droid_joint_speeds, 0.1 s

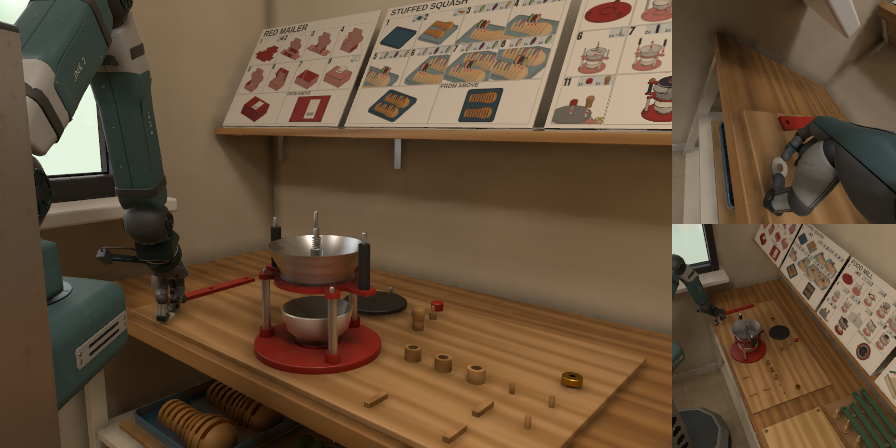R joints 2 41 123 -21 0, 556 -1 8, 0 0 -100, 100 -3 0, 13, tips 17 24 107, 19 59 108, 6 44 67. Torso joints 650. Base. Camera -472 -366 382, 98 4 -18, 4 -100 0

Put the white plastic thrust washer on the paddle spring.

[0.00, 0.00, 0.00, 0.00, 0.00, 0.90, 0.000, 0.000, 0.000, 0.000, 0.000, 0.000, 0.000, 0.000, 0.000, 0.000, 0.000, 0.000, 0.00]
